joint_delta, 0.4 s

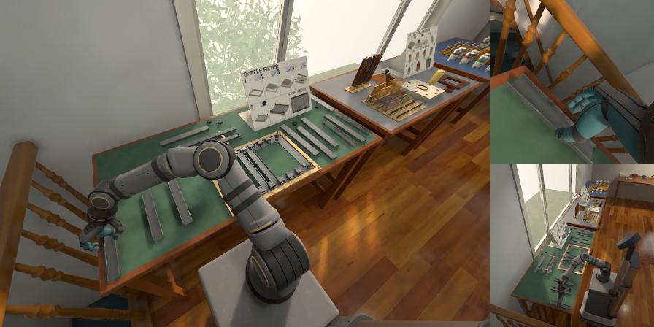R joints 0 59 62 86 -36 35 -31, 398 411 40, 0 -1 -100, 0 100 -1, 43, tips 13 12 105, 18 67 105, 3 68 105. Torso joints 483. Base. Camera 7 120 651, 56 -33 -76, -51 -86 0

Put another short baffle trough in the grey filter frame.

R492520480504490474496493t500504500i500496500m500496500 B500500500
